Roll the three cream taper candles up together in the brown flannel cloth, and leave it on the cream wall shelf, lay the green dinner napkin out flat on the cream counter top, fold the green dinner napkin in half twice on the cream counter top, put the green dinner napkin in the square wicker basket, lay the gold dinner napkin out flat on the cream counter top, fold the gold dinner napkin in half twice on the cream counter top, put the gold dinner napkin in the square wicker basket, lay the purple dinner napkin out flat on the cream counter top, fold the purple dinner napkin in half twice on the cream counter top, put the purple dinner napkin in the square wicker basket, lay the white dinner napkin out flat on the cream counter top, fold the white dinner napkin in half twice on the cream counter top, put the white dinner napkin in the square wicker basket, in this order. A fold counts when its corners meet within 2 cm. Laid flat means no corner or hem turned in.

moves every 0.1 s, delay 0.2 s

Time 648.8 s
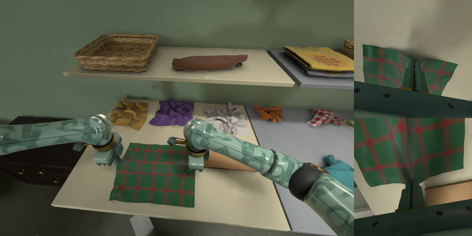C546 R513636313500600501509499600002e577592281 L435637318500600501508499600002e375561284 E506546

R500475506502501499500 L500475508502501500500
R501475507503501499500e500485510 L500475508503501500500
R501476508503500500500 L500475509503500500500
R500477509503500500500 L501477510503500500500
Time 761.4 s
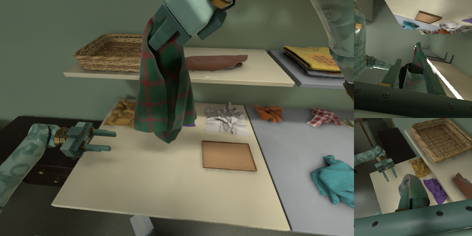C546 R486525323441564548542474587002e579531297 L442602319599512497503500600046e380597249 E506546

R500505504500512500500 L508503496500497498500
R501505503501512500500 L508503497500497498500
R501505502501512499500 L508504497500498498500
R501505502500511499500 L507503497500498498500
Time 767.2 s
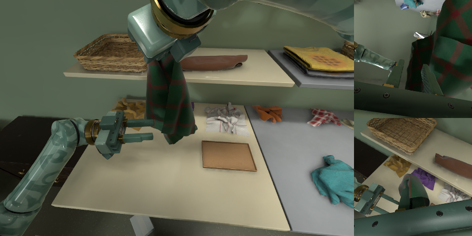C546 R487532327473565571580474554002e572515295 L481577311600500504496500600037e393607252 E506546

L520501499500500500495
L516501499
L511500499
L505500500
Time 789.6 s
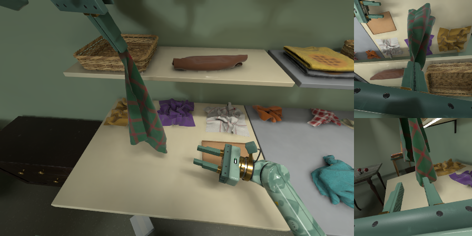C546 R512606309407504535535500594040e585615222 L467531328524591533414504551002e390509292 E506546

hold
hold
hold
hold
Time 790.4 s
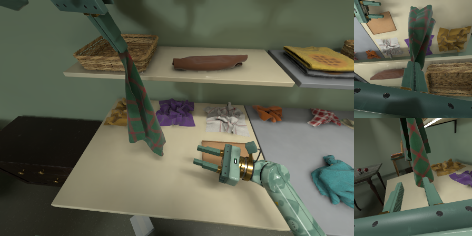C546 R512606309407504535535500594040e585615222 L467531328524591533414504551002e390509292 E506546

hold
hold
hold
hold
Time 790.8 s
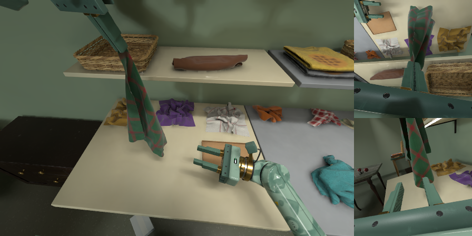C546 R512606309407504535535500594040e585615222 L467531328524591533414504551002e390509292 E506546

hold
hold
hold
hold
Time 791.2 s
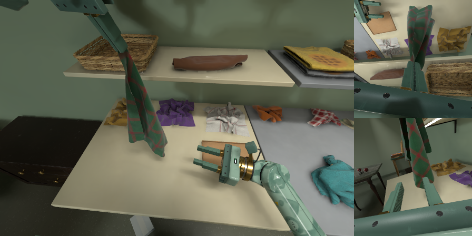C546 R512606309407504535535500594040e585615222 L467531328524591533414504551002e390509292 E506546

R499499502500499500500
R497499505500497500500
R494500509500496500500
R492500513500495500500
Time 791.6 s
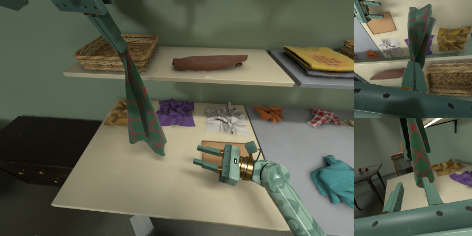C546 R512605310406504535535500594040e586615222 L467531328524591533414504551002e390509292 E506546

R491500516500495500500
R490500519500494500500
R489499521500494500500
R489499521500494500500
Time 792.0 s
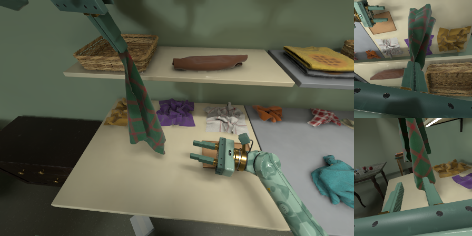C546 R509606315404504528528500596040e584615232 L467531328524591534414504551002e390509292 E506546

R489500521500494500500
R490500520500495500500
R490500517500495499500
R492500514500495499500
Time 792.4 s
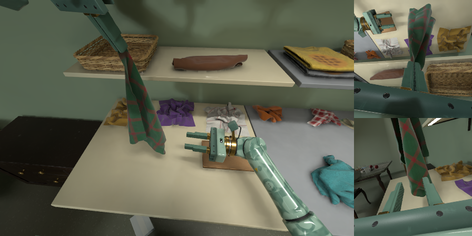C546 R504606324402503519519500598040e581613246 L467531328524591534414504551002e390509292 E506546

R494499510500496500500
R497499507500497500500
hold
hold
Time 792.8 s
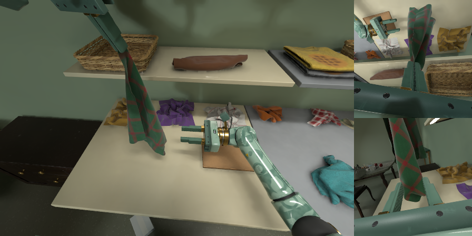C546 R501606331401504512512500599040e577611256 L467531328524591533414504551002e390509292 E506546

R500500499
hold
hold
hold
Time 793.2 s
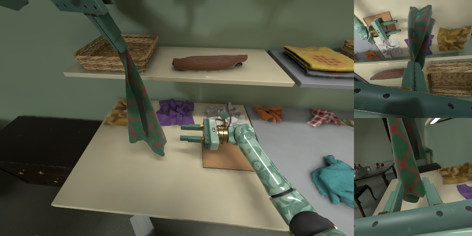C546 R501605332401504510510500599040e576610257 L467531328524591533414504551002e390509292 E506546

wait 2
L500500499500501500500
L501500497501502501500
R499498499500499500500 L501500495501503501500
R498497498 L501500493501503501500
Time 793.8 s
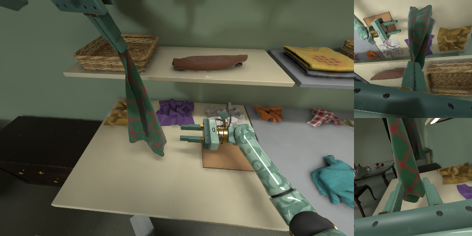C546 R501605332401504510510500599040e576610257 L467531328524591533415504552002e390509292 E506546

R497497498500499500500 L502501491501504501500
R497497498 L502501489501504501500
R498496498500499500500 L503501488501504501500
R498496498 L503501487501505501500
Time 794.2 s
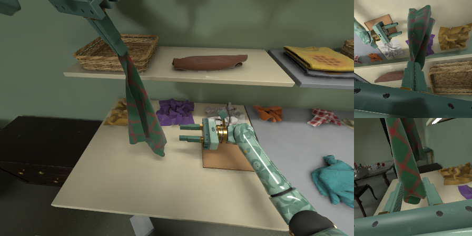C546 R500605331400504509509500600040e576610258 L468531325524591534418501557002e390509292 E506546

R497496498500499500500 L503501487501505501500
R497496498 L503502487501504501500
R497496497500499500500 L503502487501504501500
R497496497500499500500 L503501487501505501500
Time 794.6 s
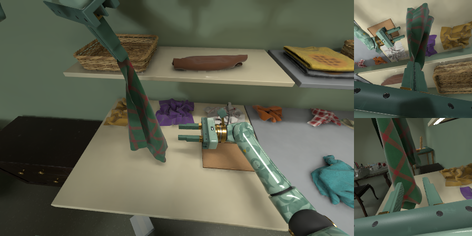C546 R498603331400504508508500600040e576610258 L469532319525591534422499562002e389508291 E506546

R497496498500499500500 L502501488501505501500
R498496498500499500500 L502501489501504500500
R498497498 L502501490501504500500
R499498499500499500500 L502500492501504501500
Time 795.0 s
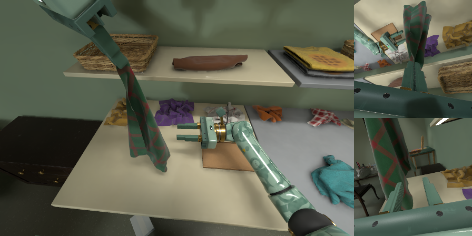C546 R497602330400504506506500600040e576609259 L470533314526590534426496567002e388508290 E506546

R499498499 L502500494501504501500
L501500496501503501500
hold
hold
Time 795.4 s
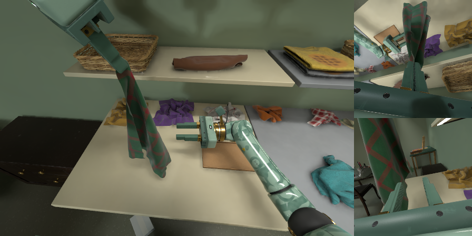C546 R497601329400504505505500600040e576609259 L471533311527590534430495571002e388508290 E506546

hold
hold
hold
hold
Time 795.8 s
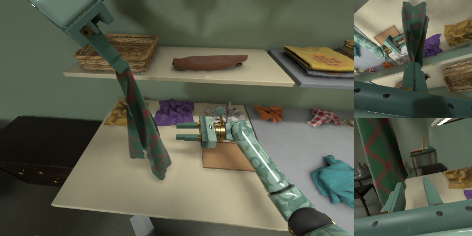C546 R497601329400504505505500600040e576609259 L471533311527590534430494571002e388508290 E506546

hold
hold
hold
hold
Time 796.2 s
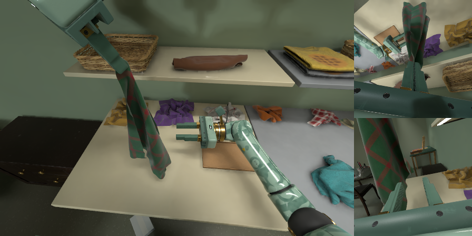C546 R497601329400504505505500600040e576609259 L471533311527590534430494571002e388508290 E506546

hold
hold
hold
hold
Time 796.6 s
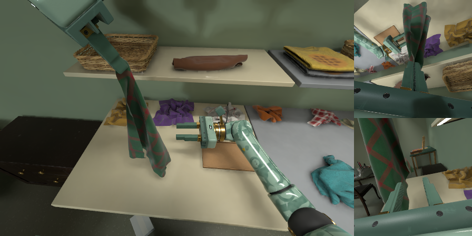C546 R497601329400504505505500600040e576609259 L471533311527590534430494571002e388508290 E506546

hold
hold
hold
hold
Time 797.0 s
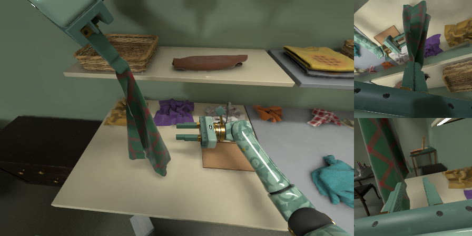C546 R497601329400504505505500600040e576609259 L471533311527590534430494571002e388508290 E506546

hold
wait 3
R497499499
R494498499
R491498499
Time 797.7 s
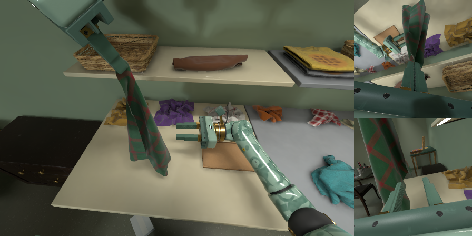C546 R497601329400504505505500600040e576609259 L471533311527590534430494571002e388508290 E506546

R488498499500500500497
R485497498
R484497498
R485498498
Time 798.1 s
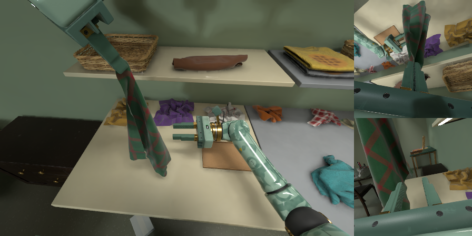C546 R493600329400504505505500600037e574609260 L471533311527590534430494571002e388508290 E506546

R486498498
R490498499
R493498499
hold
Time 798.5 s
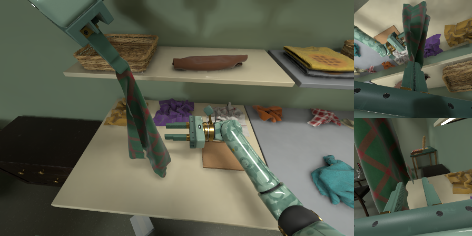C546 R486599329400504505505500600037e570610261 L471533311527590534430494571002e388508290 E506546

hold
hold
R498500500500500500497
R495499500500500500495
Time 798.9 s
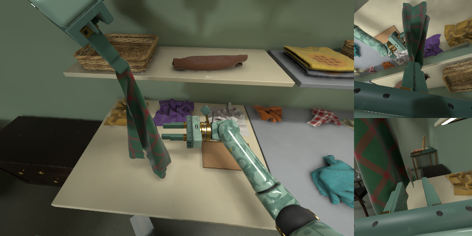C546 R484599329400504505505500600037e569610261 L471533311527590534430494571002e388508290 E506546

R492498500
R490498500
R488498499
R486497499500500500497
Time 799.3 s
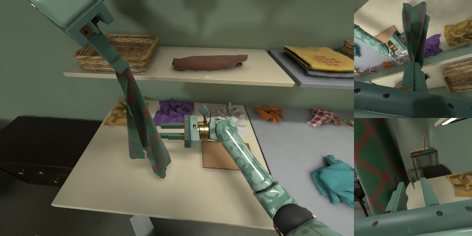C546 R482599329400504505505500600032e568610262 L471533311527590534430494571002e388508290 E506546

R487498500
R489498500
R491498500
R494498500
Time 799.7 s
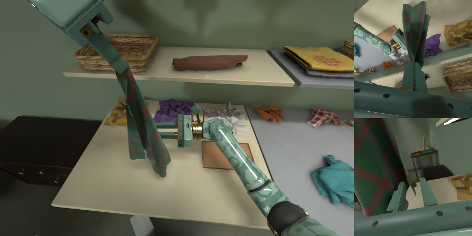C546 R476598329400504505505501600029e565610263 L471533311527590534430494571002e388508290 E506546

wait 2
R500500499
hold
R500500499500500500497
R500502499
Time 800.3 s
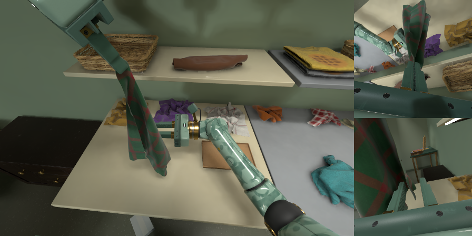C546 R474598329400504505505501600029e563609264 L471533311527590534430494571002e388508290 E506546

R501505499
R501507498
R501509498e496503495
R501508498
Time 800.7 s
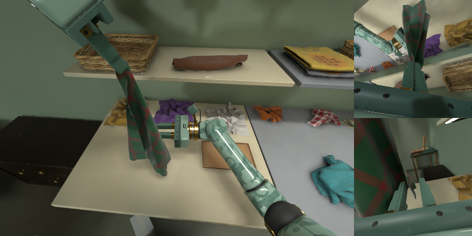C546 R474599329400504505505501600026e563610263 L471533311527590534430494571002e388508290 E506546

R500506498500500500497
R500503499
hold
hold
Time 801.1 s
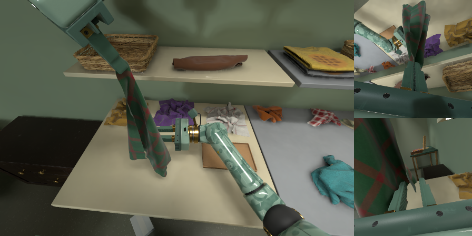C546 R475602328400504505505501600026e562611261 L471533311527590534430494571002e388508290 E506546

R500499500500500500493
hold
hold
hold
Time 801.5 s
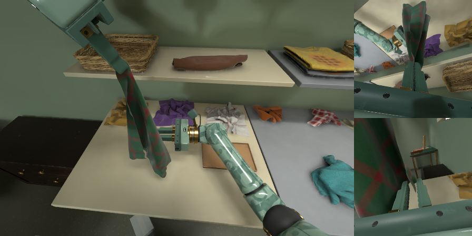C546 R475602328400504505505501600016e562611261 L471533311527590534430494571002e388508290 E506546

R500500499500500500493
hold
hold
R501500500501500500497
hold
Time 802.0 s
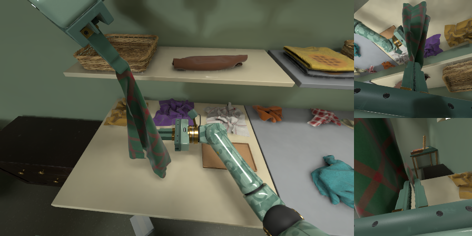C546 R474603328400504505505501600009e562611261 L471533311527590534430494571002e388508290 E506546

R500499500500500500507
hold
hold
R500500499500500500495
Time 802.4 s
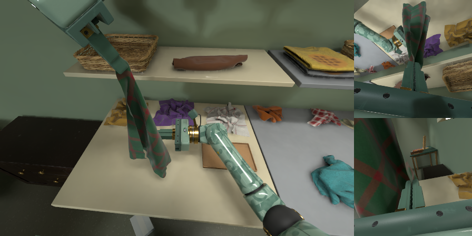C546 R475603328400504505505500600002e562611261 L471533311527590534430494571002e388508290 E506546

hold
hold
hold
hold
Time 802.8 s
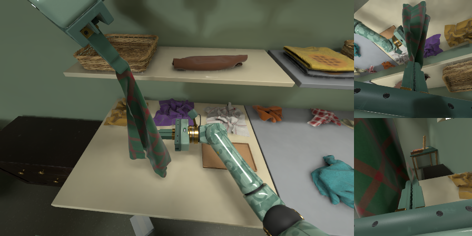C546 R475603328400504505505500600002e562611261 L471533311527590534430494571002e388508290 E506546

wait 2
R503499500500500498500 L499500500500502500500
R506499499500500497500 L498500500500503501500
R510498498501500496500 L496501501501504502500
R515497498501500495500 L493502502501504502500
R519495497501501494500 L491503503501504502500
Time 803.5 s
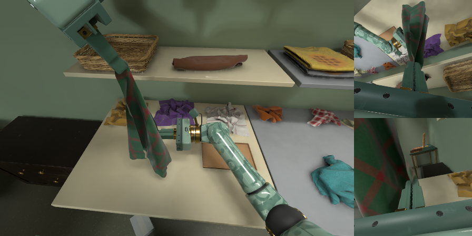C546 R476602328400507505505500600002e563611261 L470533311527590533432494573002e388509290 E506546

R521494497501501493500 L490504504501505503500
R522494497501500493500 L489504504501505503500
R523493497501500493500 L488504504501505503500
R523493496501500493500 L488504504501505503500
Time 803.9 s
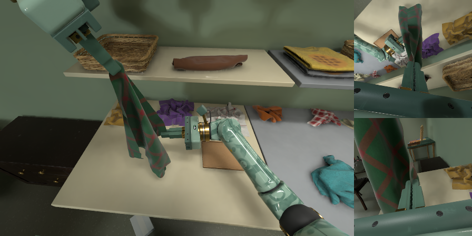C546 R485600327402516507507498600002e572609262 L466535313527591533438490578002e385511289 E506546

R521492496501500493500 L488505504501506503500
R519491497501500493500 L489505504501506503500
R516492497501501493500 L489505505501505502500
R513492498501501492500 L490505505500505502500
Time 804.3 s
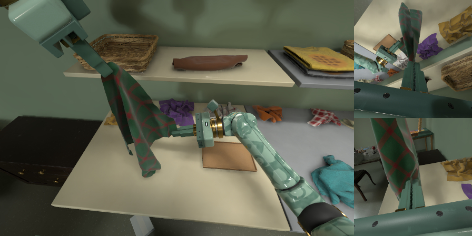C546 R494597325404527508507496600002e582605262 L461537315526591532445487583002e382515288 E506546

R511491498502501491500 L490505504501506503500
R511489498502501490500 L490506504501506503500
R511488498501501490500 L490506504501506503500
R511486498501501490500 L490506504501506503500
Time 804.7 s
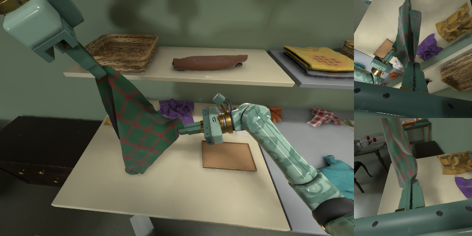C546 R500593324408538510508493599002e589600264 L457540317525592530453484587002e379519287 E506546

R511485498501502490500 L491507504501506502500
R510485498501502489500 L491508505501506502500
R509485498501501489500e507480514 L490508505501507503500
R507485498502501489500 L490508504501507503500
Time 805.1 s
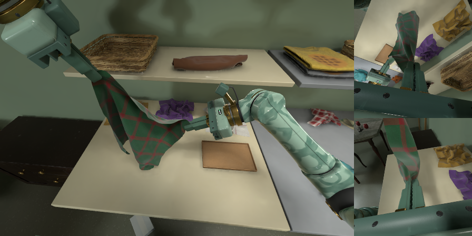C546 R505587324415552513510491599002e595592269 L452543319525592529461482590002e377522286 E506546

R506485498502502489500 L491508504501506503500
R506485498501502489500 L492508504502506503500
R505485498501501489500 L492507504502506502500
R503486499501502488500 L492508503501506502500
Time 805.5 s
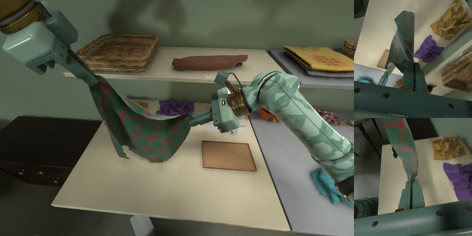C546 R508581323425565516510487599002e598583275 L448546321523593528471479593002e375526285 E506546

R501486499502502488500 L492509503500507503500
R501485498502502488500 L492509503500507503500
R501485498502502487500 L492509503501507503500
R501484498502503486500 L491510503501507503500
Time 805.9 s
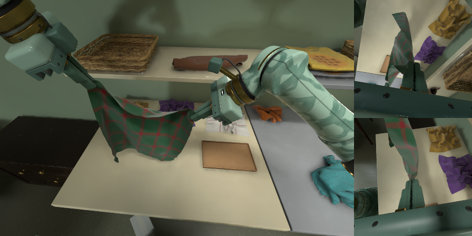C546 R509575322438576519511484598002e599570282 L445550323523594527482477596002e373529283 E506546

R501484498501503486500 L491510503501507503500
R500484499501502487500 L492510504501506503500
R500485499501502487500 L493510503501506503500
R501486498502502487500 L494509503501507503500
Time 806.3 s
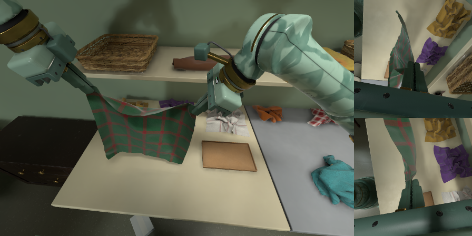C546 R509568322456587523511480597002e596555289 L441555325522594526493475597002e371533282 E506546

R501487499502503488500 L494508502500507502500
R501489499501502489500 L494506502500505502500
R501491499501502490500 L495506502501505502500
R501493499501502491500 L497504501501505502500
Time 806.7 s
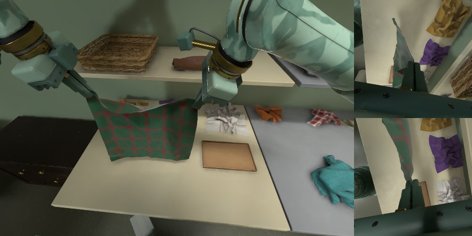C546 R509562321473593526511476597002e590540294 L438559326521595524503475597002e370535281 E506546

R501495499501502493500e490485502 L499502500500504502500
R501497500501501496500e493495502
L500500500
hold
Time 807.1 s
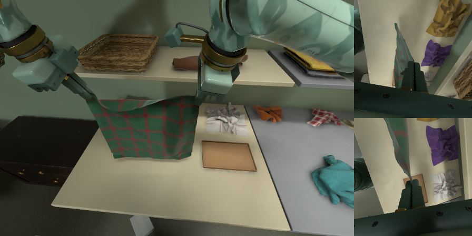C546 R510560321485595527510474596002e586530295 L437560327520595524510474596002e370536280 E506546

hold
hold
R500500499
hold
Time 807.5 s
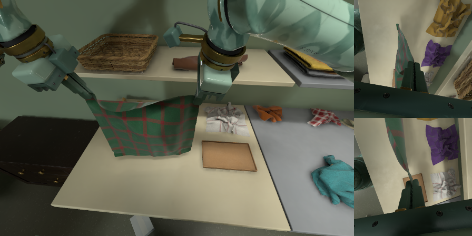C546 R510560321485595527510474596002e585530295 L437560327520595524510474596002e370536280 E506546

hold
hold
hold
hold
